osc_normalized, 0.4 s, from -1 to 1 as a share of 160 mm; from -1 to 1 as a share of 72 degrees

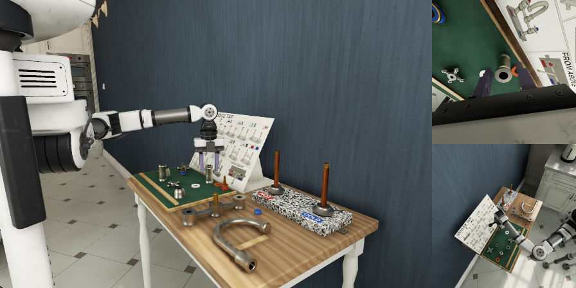R 783 -6 70, 0 0 -100, 71 -71 0, 46. Base. Camera -14 -577 372, 81 55 -20, 56 -83 -1

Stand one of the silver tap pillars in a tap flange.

[0.000, 0.000, 0.000, 0.002, 0.002, 0.000, 1.00, 0.000, 0.000, 0.000]
